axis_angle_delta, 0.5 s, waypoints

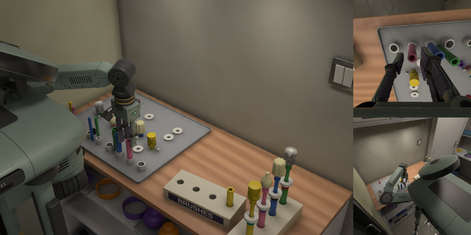R 507 35 109, 0 0 -100, 7 100 0, 35. Base. Camera -240 -874 993, 60 56 -57, 67 -74 -2

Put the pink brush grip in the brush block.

position: 0.0 0.0 -2.1
base: 0.0 0.0 0.0
